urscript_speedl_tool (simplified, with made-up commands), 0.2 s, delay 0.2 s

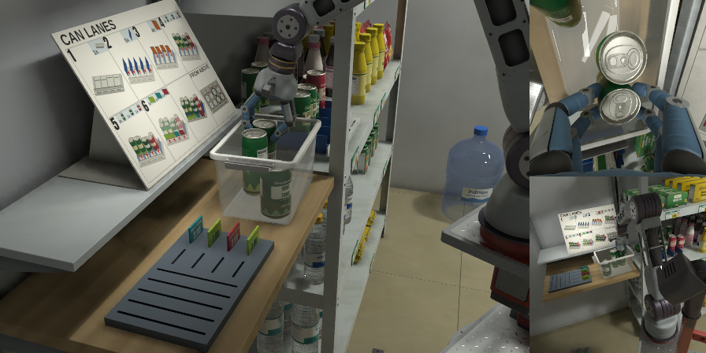R -5 464 1200, -25 97 7, -92 -26 28, 41, tips 19 -28 146, 18 28 146, -18 27 146, -18 -29 146. Base. Camera 600, 0 44 90, 100 1 0

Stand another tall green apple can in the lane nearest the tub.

speedl(in_tool([0.000, 0.052, -0.194, 0.00, 0.00, 0.00]), a=5)
rq_move(203)
set_thumb([0.000, 0.000, 0.000])
set_index([0.000, 0.000, 0.000])
set_middle([0.000, 0.000, 0.000])
set_ring([0.000, 0.000, 0.000])
set_base([0.000, 0.000, 0.00])
